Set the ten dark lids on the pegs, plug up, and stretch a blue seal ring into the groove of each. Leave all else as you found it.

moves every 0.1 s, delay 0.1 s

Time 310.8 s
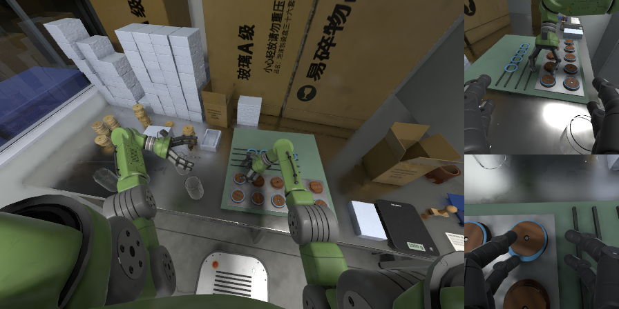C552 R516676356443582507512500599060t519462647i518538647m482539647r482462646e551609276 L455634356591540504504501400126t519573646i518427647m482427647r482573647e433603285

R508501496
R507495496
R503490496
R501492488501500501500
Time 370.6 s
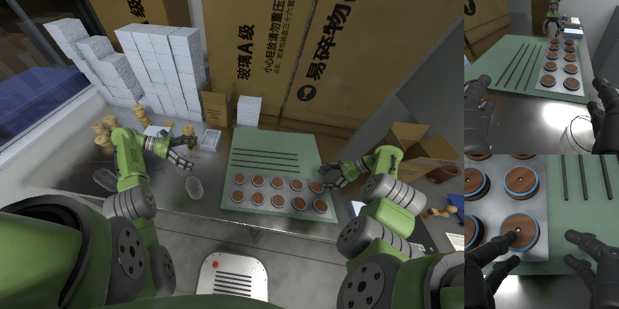C552 R616677347443582507512500599060t519462646i518538647m482539646r482462647e601598290 L455634356591541504504501400126t519573646i518427647m482427647r482573647e433603285

R493503499
R493498499
R495496499
R497494500
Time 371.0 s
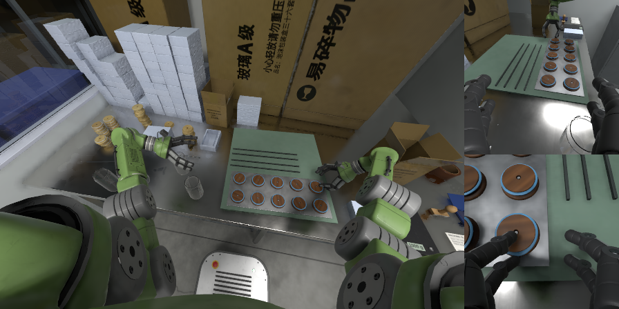C552 R614678347443582507512499599060t519462646i518538647m482539646r482462647e600600290 L455634356591541504504501400126t519573646i518427647m482427647r482573647e433603285

R498494499
R499493499
R498494498
R501493498
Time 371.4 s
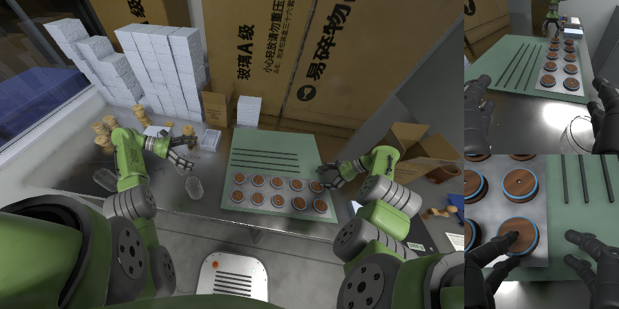C552 R614676348443582507512499599060t519462646i518538647m482538646r482462647e599599289 L455634356591541504504501400126t519573646i518427647m482427647r482573647e433603285

R503492497
R503494490
R500498481500500501500
R499500476
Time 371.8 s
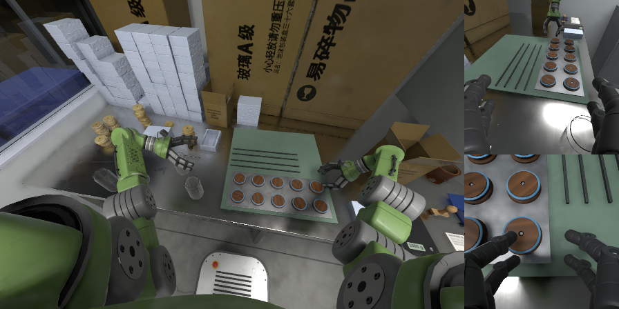C552 R615674345443582507512499599060t519462646i518538647m482538646r482462647e599598288 L455634356591541504504500400126t519573646i518427647m482427647r482573647e433603285

R499499477500500501500
R499500485
R499500494500500501500
hold
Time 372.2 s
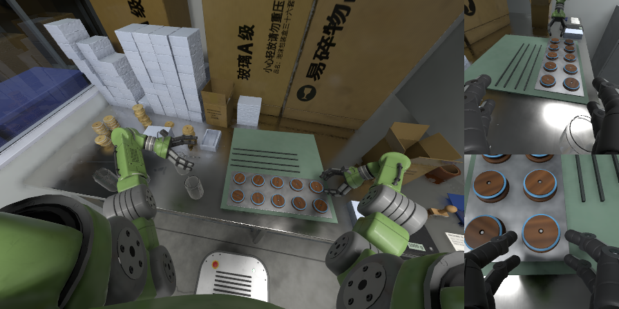C552 R615674338442581508512499599060t519462646i518538647m482538646r482462647e597600283 L455634356591540504504501400126t519573646i518427647m482427647r482573647e433603285

hold
R492488500e492504497
R483478501t500497500i500503500m500503500r500497500e484507493 Le500500501
R476473500500500499500t500492500i500509500m500508500r500492500
